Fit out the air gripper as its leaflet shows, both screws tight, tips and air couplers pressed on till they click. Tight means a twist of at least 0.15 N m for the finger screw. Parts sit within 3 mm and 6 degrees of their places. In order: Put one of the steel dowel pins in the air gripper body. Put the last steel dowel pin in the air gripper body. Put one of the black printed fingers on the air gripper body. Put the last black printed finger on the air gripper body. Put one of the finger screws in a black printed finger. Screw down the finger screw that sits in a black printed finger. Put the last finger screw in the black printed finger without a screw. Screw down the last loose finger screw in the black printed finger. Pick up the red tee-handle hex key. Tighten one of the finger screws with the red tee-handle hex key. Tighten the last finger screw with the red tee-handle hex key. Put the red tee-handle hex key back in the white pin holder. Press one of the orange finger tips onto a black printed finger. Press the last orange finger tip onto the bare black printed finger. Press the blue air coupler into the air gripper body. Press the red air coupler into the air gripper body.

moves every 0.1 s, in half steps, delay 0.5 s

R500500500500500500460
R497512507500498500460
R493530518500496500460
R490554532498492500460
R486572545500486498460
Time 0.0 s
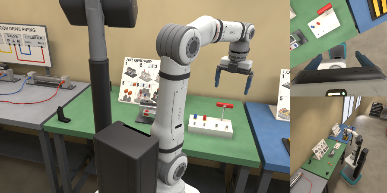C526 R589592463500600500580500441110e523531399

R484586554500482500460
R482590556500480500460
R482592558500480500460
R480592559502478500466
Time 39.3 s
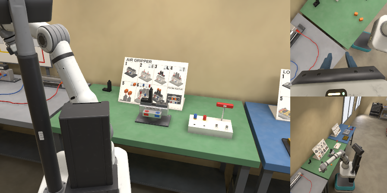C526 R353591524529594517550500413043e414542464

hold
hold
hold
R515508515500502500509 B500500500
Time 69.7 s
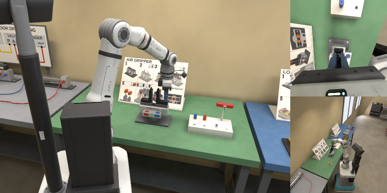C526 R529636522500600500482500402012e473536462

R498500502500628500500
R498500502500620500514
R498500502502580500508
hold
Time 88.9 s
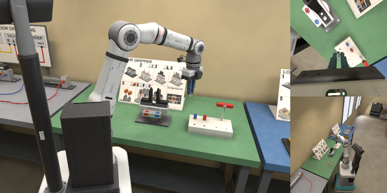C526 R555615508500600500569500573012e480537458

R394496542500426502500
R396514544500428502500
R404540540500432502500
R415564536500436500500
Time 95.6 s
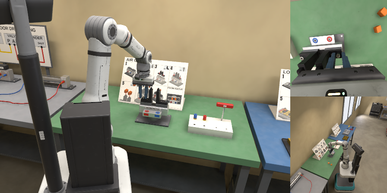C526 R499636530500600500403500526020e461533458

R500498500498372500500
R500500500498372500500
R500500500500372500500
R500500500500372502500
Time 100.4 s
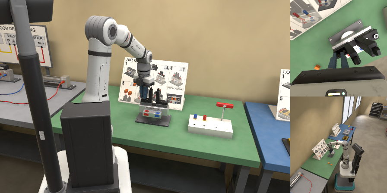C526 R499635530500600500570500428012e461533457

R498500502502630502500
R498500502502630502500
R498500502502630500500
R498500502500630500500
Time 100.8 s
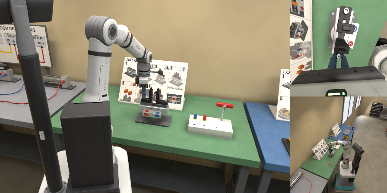C526 R499636530500600500488500401012e461533457

R498500502500624500514
R498500502500582500508
hold
R500500500500508500500
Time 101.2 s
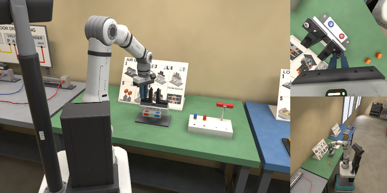C526 R499636530500600500415500448012e461533457

R500500500500494500500
R500500500500450500500
R500500500500404500500
R500500498500378500500
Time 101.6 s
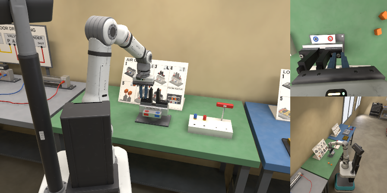C526 R499636530500600500403500523019e461533458

R500498498500372502500
R500498500500372502500
R500500502500372500500
R500500500500372500500
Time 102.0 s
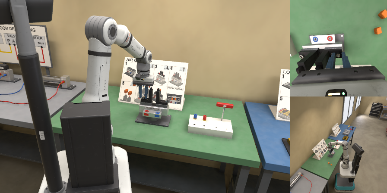C526 R499636530500600500401500513020e461533458

R500500500498372500500
R500500500498372500500
R500500500500372500500
R500500498500372500500
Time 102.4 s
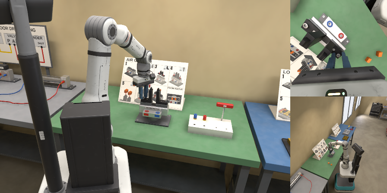C526 R499636530500600500426500433020e461533457

R500500498500372500500
R500500500498372500500
R500500502498372500500
R500500500500372500500
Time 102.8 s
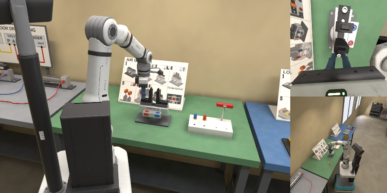C526 R499636530500600500507500400020e461533458

R500500500500372500500
R500498500500372500500
R500498500498372500500
R500500500500372500500
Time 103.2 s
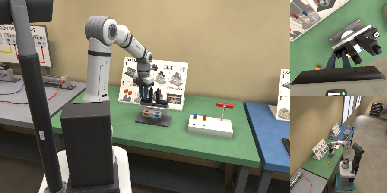C526 R499636530500600500582500443020e461533458

R500500500500372500500
R502500500500372500500
R500500500498372500500
R500500500500372500500
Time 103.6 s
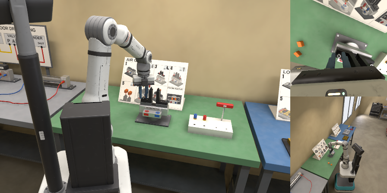C526 R499636530500600500596500529020e461533458

R500500500500372500500
R500500500500372500500
R500500500500380500480
R500500500500422500500
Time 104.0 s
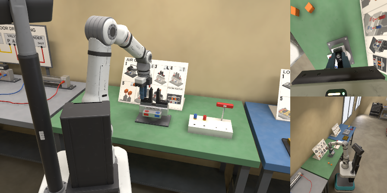C526 R499636530500600500537500593020e461533458

R500498498500468500500
hold
hold
hold
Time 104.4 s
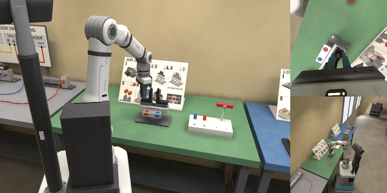C526 R499636530500600500450500587020e461533458

R498498502500550500500
R498498502500600500500
R498498502500628500500
R498498502502630500500
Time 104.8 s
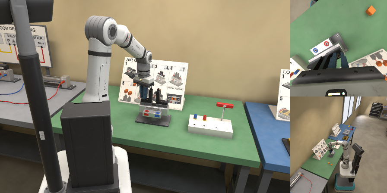C526 R499636530501600500423500564012e461533457

R498498502502630500500
R498498502502630500500
R498498502500632500500
R498498502500632500500
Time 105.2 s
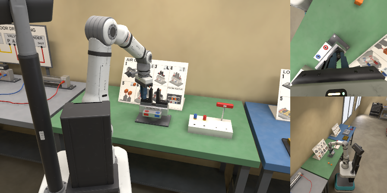C526 R499636530500600500457501590012e461533458

R498500502502630500500
R498500502502630500500
R498500502502630500500
R498500502500630500500
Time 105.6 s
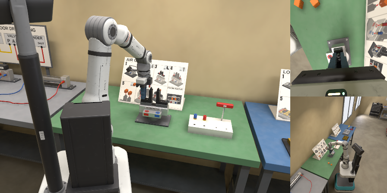C526 R499636530500600500544500590012e461533458

R498500502502630500500
R498500502502632500500
R498500502502632500500
R498500502502630500500
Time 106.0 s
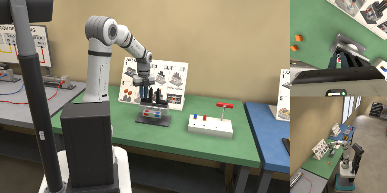C526 R499636530500600499598500521012e461533458

R498500502502630500500
R498500502502630500500
R498500502502630502500
R498500502502630502500
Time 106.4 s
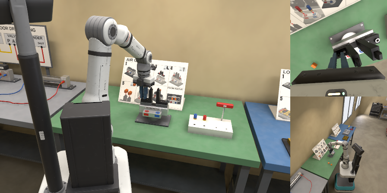C526 R499636530500600500577500437012e461533458

R498500502502632500500
R498500502502632500500
R498500502502630500500
R498500502502630500500
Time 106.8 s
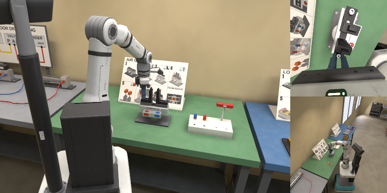C526 R499636530500600500499500400012e461533458

R498500502500630500500
R498500502502624500515
R498500502502582500508
hold
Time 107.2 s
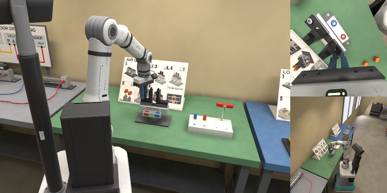C526 R499636530500600500421500439012e461533458

hold
R500498500500494500500
R500498498500452500500
R500500500500404500500
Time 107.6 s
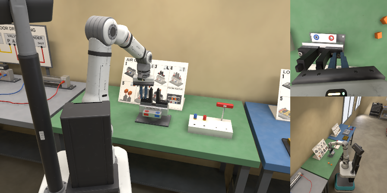C526 R499636530500600500402500519012e461533458

R500500500498378500500
R500500500498372500500
R500500500500372500500
R500500500500372500500
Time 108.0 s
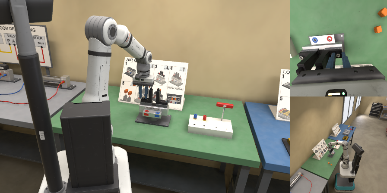C526 R499636530500600500402500521020e461533458

R500500500500372500500
R500500500498372500500
R500500498498372500500
R500498500498372500500
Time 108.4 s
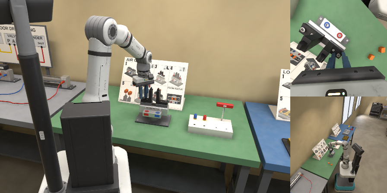C526 R499636530500600500419500441020e461533458

R500500500500372502500
R500500500500372502500
R500500500500372500500
R500498500500372498500
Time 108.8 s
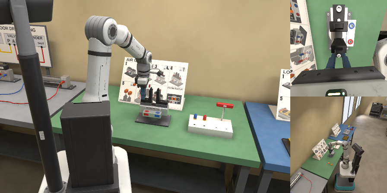C526 R499636530500600500495500400020e461533458

R500500500500372500500
R500500500498372500500
R502500500498372500500
R500500500500372500500
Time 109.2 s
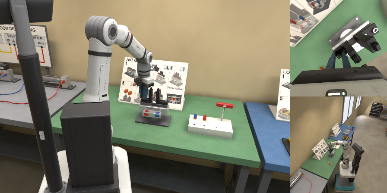C526 R499636530499600500575501434020e461533458

R500500500500372500500
R500500500500372500500
R500500500500372500500
R500500500500372500500
